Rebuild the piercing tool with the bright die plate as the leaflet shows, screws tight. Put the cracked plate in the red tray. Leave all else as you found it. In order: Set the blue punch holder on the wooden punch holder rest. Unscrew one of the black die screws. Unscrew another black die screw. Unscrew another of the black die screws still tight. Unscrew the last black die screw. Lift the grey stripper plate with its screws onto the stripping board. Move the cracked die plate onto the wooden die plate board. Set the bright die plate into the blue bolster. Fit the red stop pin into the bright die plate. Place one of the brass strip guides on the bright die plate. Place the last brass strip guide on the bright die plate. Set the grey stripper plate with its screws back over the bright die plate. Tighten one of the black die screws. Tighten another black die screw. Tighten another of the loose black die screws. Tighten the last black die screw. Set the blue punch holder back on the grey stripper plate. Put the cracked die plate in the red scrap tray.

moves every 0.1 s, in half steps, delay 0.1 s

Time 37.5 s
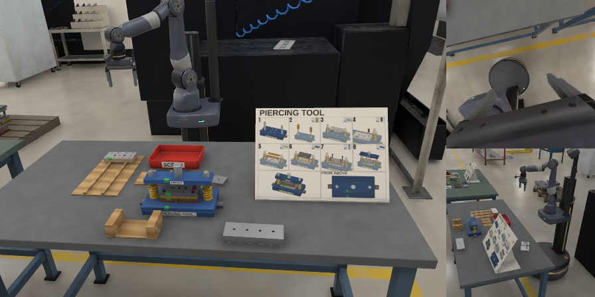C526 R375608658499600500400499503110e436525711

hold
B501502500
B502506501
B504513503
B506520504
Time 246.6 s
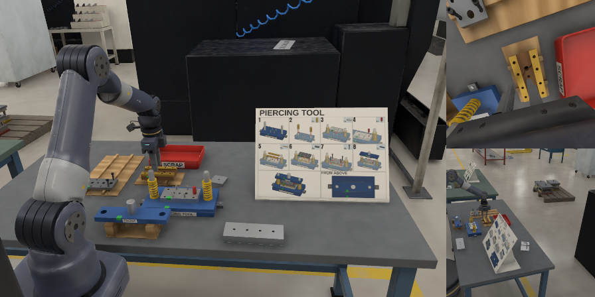C526 R434649523500600500511500599028e416543456

R501530496
R501532496
R500524498
hold
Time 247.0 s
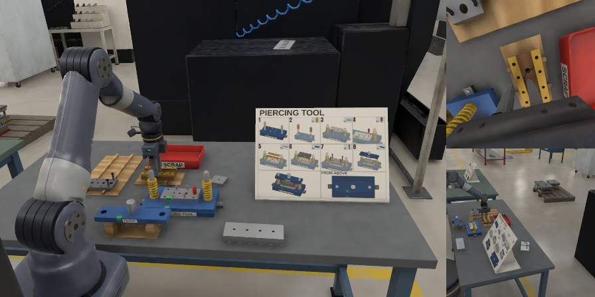C526 R434654523500600500511500599028e416544458

R500502498
R500500498500500500472
hold
hold
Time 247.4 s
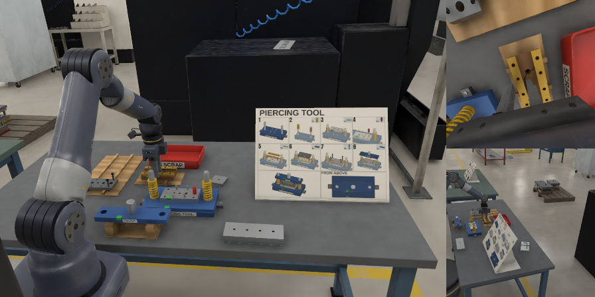C526 R435655523500600500511500599018e417545459

R500498498
hold
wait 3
R503474496
R505450491
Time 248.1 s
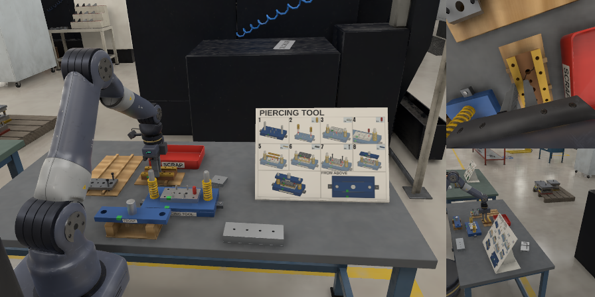C526 R435654523500600500511500599016e416544458

R514430474
R525426453
R538432437
R543444428
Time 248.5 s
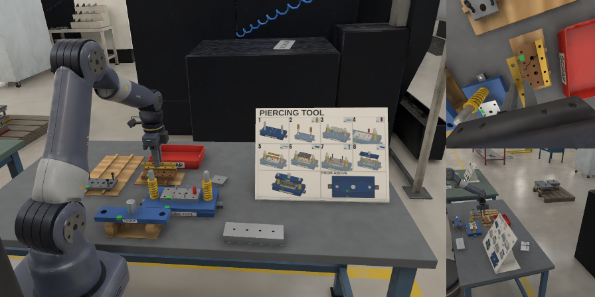C526 R440639514500600501511499599016e416537446

R544452422
R544452420
R546452420
R546454422
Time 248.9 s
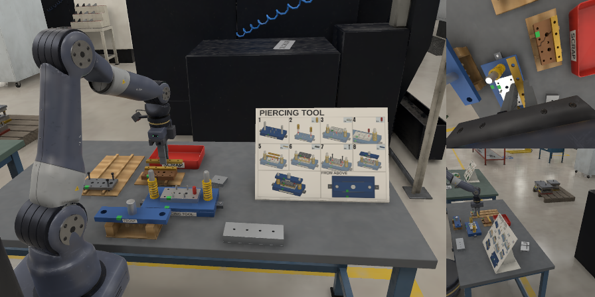C526 R449629497500600501511499599016e415530431

R546464422
R543480428
R533516442
R522552461
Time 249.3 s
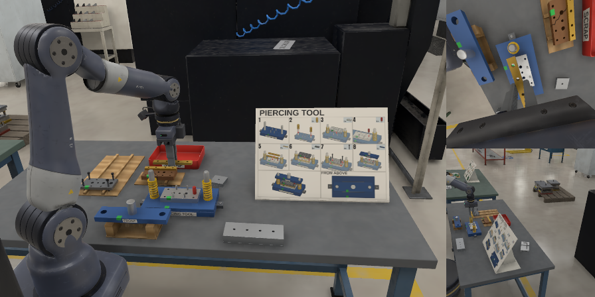C526 R458626482500600501511499599016e415528421

R511580481
R503588492500502500500
R498572498
R498548500
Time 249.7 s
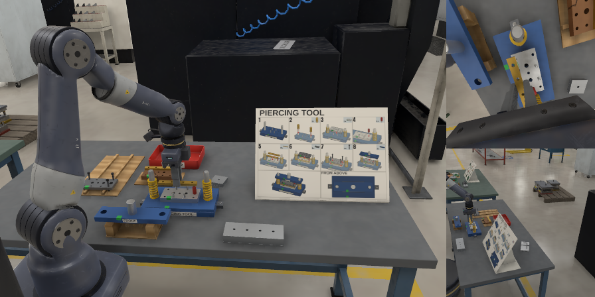C526 R459643479500600500512500599016e420530428

R500522500
R500506498
hold
hold
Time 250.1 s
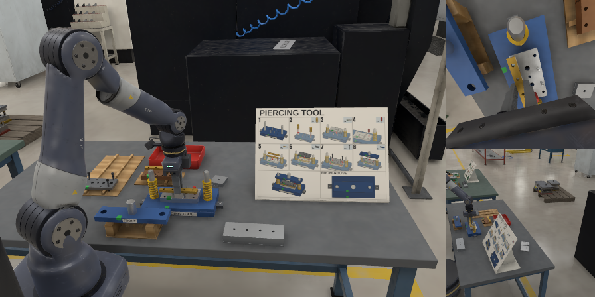C526 R459646479500600500512500599016e421531430

hold
hold
R498498500
R498500502
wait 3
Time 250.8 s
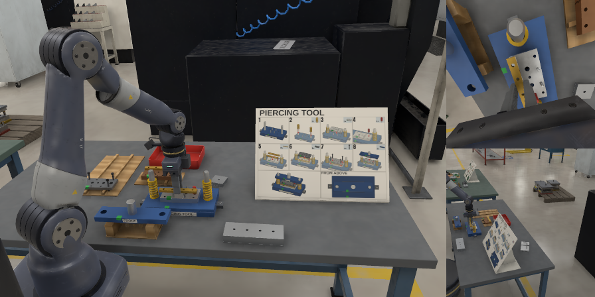C526 R459646479500600500512500599016e421531430

R500502498500500498500
R502506498
R500510498500500498500
R500510500
